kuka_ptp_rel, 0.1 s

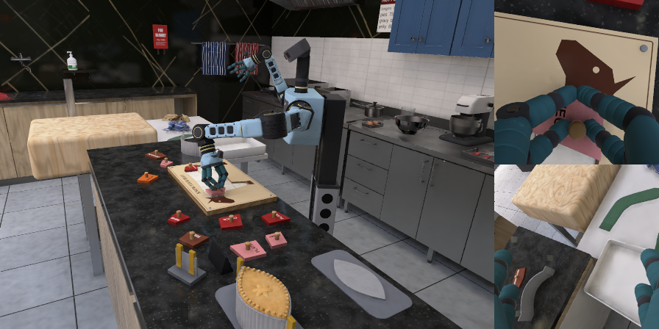R joints -4 79 65 117 83 -100 143, 398 -466 406, 80 -8 -60, -41 -80 -44, 112, tips 19 -66 131, 19 66 131, -19 66 131, -19 -66 131. L joints 103 68 -114 99 -97 104 69, 403 438 61, -30 36 -88, 77 64 0, 0, tips 19 6 130, 19 -7 130, -19 -12 131, -19 14 131. Torso joints 785. Base. Camera 258 1689 612, 2 -94 -34, -100 -4 3

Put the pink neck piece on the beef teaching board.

L: PTP_REL {A1 -0.29, A2 -0.07, A3 -0.08, A4 -0.22, A5 -0.14, A6 -0.34, A7 -0.07}
